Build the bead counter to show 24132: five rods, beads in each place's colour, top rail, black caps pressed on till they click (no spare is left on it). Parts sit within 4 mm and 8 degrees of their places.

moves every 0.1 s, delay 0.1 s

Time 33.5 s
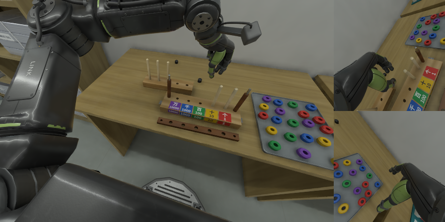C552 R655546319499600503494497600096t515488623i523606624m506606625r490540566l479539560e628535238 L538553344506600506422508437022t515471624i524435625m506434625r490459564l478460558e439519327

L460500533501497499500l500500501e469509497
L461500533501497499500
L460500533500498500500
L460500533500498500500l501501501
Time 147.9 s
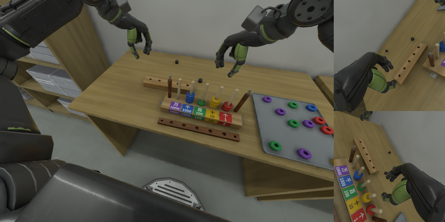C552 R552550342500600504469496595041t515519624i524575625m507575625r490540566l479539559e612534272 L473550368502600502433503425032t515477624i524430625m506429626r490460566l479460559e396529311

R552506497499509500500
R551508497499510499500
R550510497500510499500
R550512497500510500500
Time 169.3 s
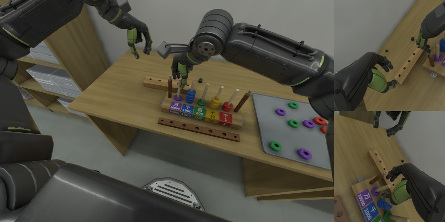C552 R512562347500600504470497595042t515518624i524575625m507575625r490541565l478539559e588535291 L474550368502600502433503425032t515477624i524430625m506429626r490460566l479460559e397529311

R528466495
R544480494500499500500
R551491493
R553498492500499500500
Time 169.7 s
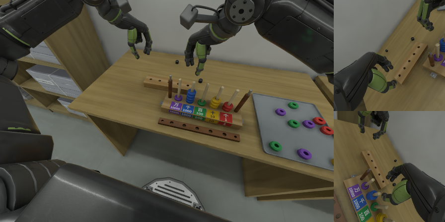C552 R525550345500600504469497595042t515518624i524575625m507575625r490540566l478539560e594529287 L474550368502600502433503425032t515477624i524430625m506429626r490460566l479460559e397529311

R553500492
R553501493500498500500e532509472
R553502493e530509470
R553505492499499500500e527510470
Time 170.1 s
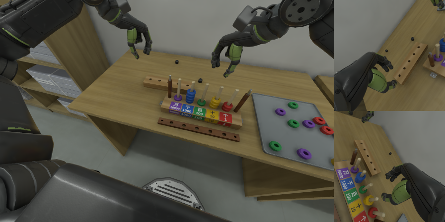C552 R548550342500600504467496594042t515518624i524575625m507575625r490540566l478539560e609533275 L474550368502600502433503425032t515477624i524430625m506429626r490460566l479460559e397529311

R553508492499498500500
R552511492
R551515492500499500500
R550517493500498500500
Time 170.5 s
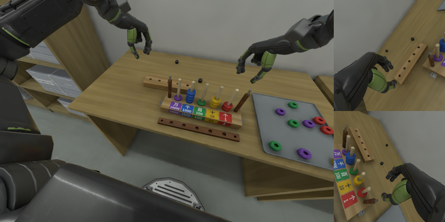C552 R571554339499600503465497594042t515518624i524575625m507575625r490540566l478539560e620539262 L474549368502600502433503425032t515477624i524430625m506429626r490460566l479460559e396529311

R548520493
R547523493499499500500
R546525493499499499500
R545525493500498499500
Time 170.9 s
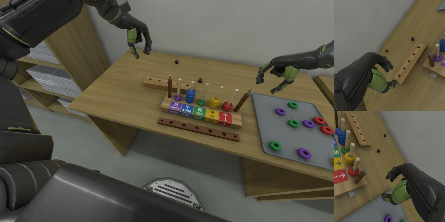C552 R592564336499600503463497593042t515518624i524575625m507575625r490540566l478539560e626545250 L473549368502600502433503425032t515477624i524430625m506429626r490460566l479460559e396529311

R545525493e506508480
R545525493500499500500e505505482
R544525493500499500500
R538522493
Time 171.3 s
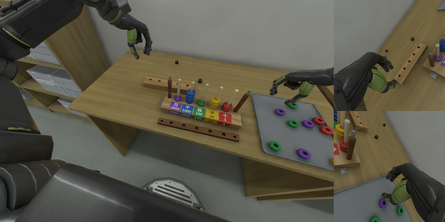C552 R612576333499600503461497592042t515518624i524575625m507575625r490540566l478539560e629549241 L473550368502600502433503425032t515477624i524430625m506429626r490460566l479460559e396528311

R529516495
R518510497
R507504498
R501499499
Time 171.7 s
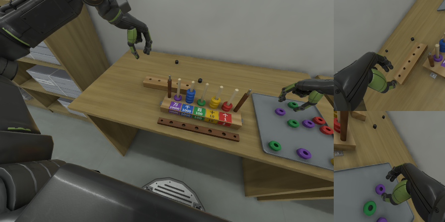C552 R623582332499600503461497592042t515518624i524575625m507575625r490540566l478539560e630552237 L473549368502600502433503425032t515477624i524430625m506429626r490460566l479460559e396529311

hold
hold
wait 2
R498499500
R497499500
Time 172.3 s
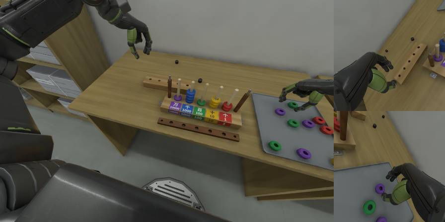C552 R624582332499600503461497592042t515518624i524575625m507575625r490540566l478539560e630552237 L473550368502600502433503425032t515477624i524430625m506429626r490460566l479460559e396529311

hold
hold
hold
R500506499
R499514498
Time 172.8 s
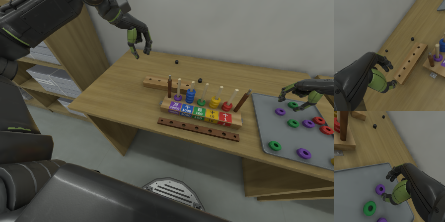C552 R623582332499600503461497592042t515518624i524575625m507575625r490540566l478539560e630552237 L474550368502600502433503425032t515477624i524430625m506429626r490460566l479460559e396529311

R499520498499499500500
R499521499
R499518499
R499512499t500505500i500495500m500495500
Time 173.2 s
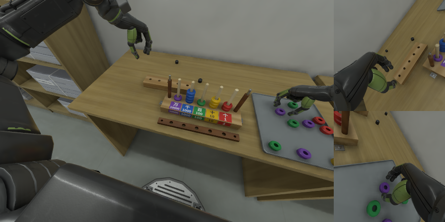C552 R623591332499600502460498592042t515518624i524575625m507575625r490540566l478539560e630554237 L473550368502600502433503425032t515477624i524430625m506429626r490460566l479460559e396529311

hold
Rt500505500i500495500m500495500
Rt500505500i500495500m500495500
Rt500499500i500495500m499500500
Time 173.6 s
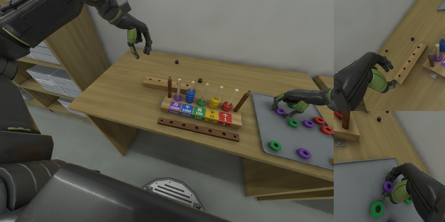C552 R623594332499600502460498592033t515522625i524570625m507571625r490540566l478539560e630555236 L473550368502600502433503425032t515477624i524430625m506429626r490460566l479460559e396529311

Rt500499500i500495500
Rt500505499i499499500m500498500
Rt501511498i499498499m500495499r500500498l501500498
Rt501515497i499496498m500493498r500500497
